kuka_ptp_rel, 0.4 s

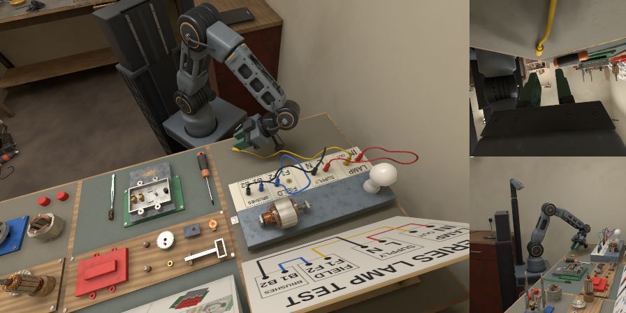R joints -5 16 112 -26 97 -26, 352 -58 67, -62 -48 -62, 61 -79 0, 28. Torso joints 311. Base. Camera 677 -396 643, -42 40 -82, 76 65 -8

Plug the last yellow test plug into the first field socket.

PTP_REL {A1 1.77, A2 0.98, A3 -0.51, A4 3.36, A5 0.72, A6 3.81}
